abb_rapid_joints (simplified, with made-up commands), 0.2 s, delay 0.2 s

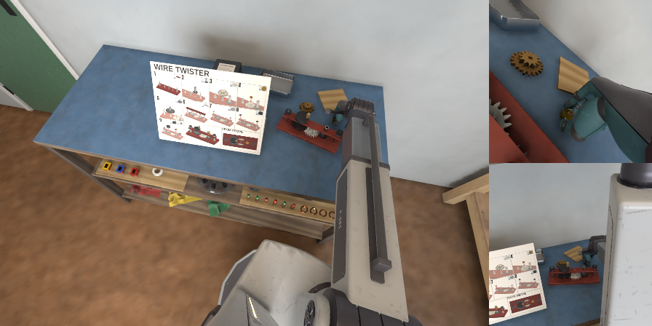R joints -17 77 153 3 -40 -4, 736 233 856, 0 0 -100, 94 34 0, 17, tips 15 30 122, 23 63 123, 6 62 122, -8 30 74, -17 31 65. Torso joints 703. Base. Head 34 63. Camera 6 208 1663, 37 26 -89, 57 -82 0
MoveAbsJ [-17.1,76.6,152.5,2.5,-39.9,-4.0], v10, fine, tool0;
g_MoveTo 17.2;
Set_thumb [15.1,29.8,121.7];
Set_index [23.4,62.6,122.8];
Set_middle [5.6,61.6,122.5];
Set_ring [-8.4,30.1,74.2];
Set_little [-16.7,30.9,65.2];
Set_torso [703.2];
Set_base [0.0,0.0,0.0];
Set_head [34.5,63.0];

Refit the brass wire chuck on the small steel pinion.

MoveAbsJ [-18.9,79.3,118.6,-2.6,-42.5,4.1], v800, fine, tool0;
g_MoveTo 2.4;
Set_thumb [17.1,47.6,115.9];
Set_index [21.9,52.5,120.8];
Set_middle [5.5,54.4,119.8];
Set_ring [-8.2,28.4,68.0];
Set_little [-15.5,29.8,59.8];
Set_base [0.0,0.2,0.0];
